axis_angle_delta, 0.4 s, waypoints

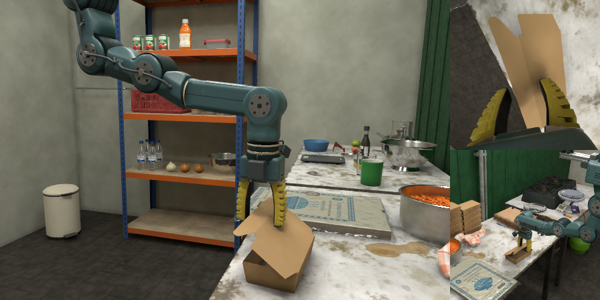R 460 -99 97, 0 0 -100, 99 -10 0, 57. Camera 587 -767 354, -29 94 -17, 96 30 1

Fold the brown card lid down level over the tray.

position: -1.1 0.1 -3.7; gripper: 5.6
